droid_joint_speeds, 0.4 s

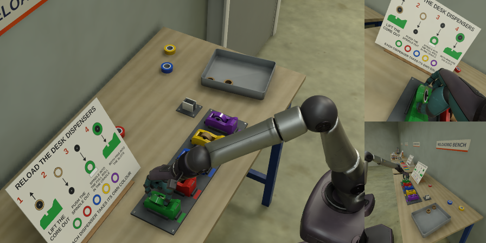R joints -42 28 -6 88 -25 30 60, 560 345 75, 2 19 -98, 100 -2 2, 28, tips 14 16 125, 15 74 125, 7 45 63, -10 43 56, -22 42 50. Torso joints 565. Base. Camera -3 1179 1440, 35 -61 -72, -87 -50 0

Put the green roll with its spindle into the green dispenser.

[0.37, -0.09, 0.28, 0.24, 0.32, -0.44, -0.19, 0.86, 0.000, 0.000, 0.000, 0.000, 0.000, 0.000, 0.000, 0.000, 0.000, 0.000, 0.000, 0.000, 0.000, 0.000, 0.000, 0.000, 0.000, 0.000, 0.000]
